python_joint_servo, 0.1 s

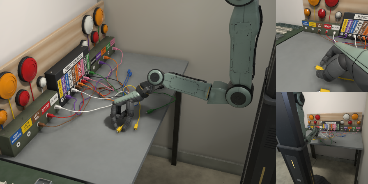R joints 0 -14 110 30 -60 2, 483 135 24, -2 51 -86, 100 2 -1, 10, tips 20 36 149, 20 77 151, 8 52 89, -13 49 80. Torso joints 761. Base. Camera 20 1116 880, 30 -79 -54, -94 -35 -1
arm.servo_j([0.008, -0.236, 1.919, 0.521, -1.043, 0.039])
arm.gripper.move(0.010)
arm.move_thumb(0.020, 0.036, 0.149)
arm.move_index(0.020, 0.077, 0.151)
arm.move_middle(0.008, 0.052, 0.089)
arm.move_ring(-0.013, 0.049, 0.080)
torso.move(0.761)
base.move(0.000, 0.000, 0.000)

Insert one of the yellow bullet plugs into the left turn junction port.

arm.servo_j([0.004, -0.238, 1.908, 0.524, -1.027, 0.034])
arm.move_middle(0.008, 0.053, 0.089)
